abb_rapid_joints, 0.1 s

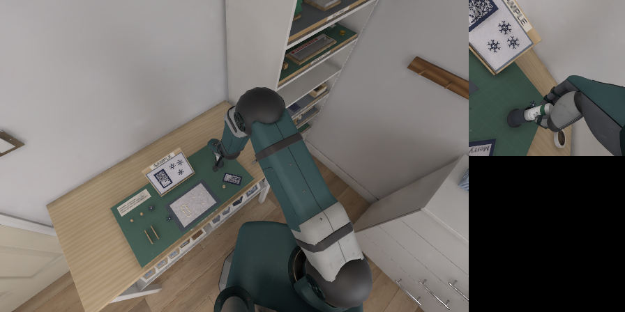R joints -43 59 105 -24 -16, 471 392 132, 17 -7 -98, 56 83 4, 17, tips 15 28 124, 21 61 125, 4 58 126. Torso joints 836. Base. Camera 5 190 971, 49 13 -86, 25 -97 0
MoveAbsJ [-43.2,58.6,105.1,-24.0,-16.5], vmax, fine, tool0;
g_MoveTo 16.7;
Set_thumb [15.4,27.7,124.3];
Set_index [21.0,60.9,125.3];
Set_middle [4.5,57.9,125.7];
Set_torso [836.3];
Set_base [0.0,0.0,0.0];

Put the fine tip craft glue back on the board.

MoveAbsJ [-43.2,58.9,105.0,-24.2,-16.4], vmax, fine, tool0;
g_MoveTo 1.4;
Set_thumb [16.3,37.9,121.9];
Set_index [20.7,53.5,123.2];
Set_middle [4.7,55.1,124.6];
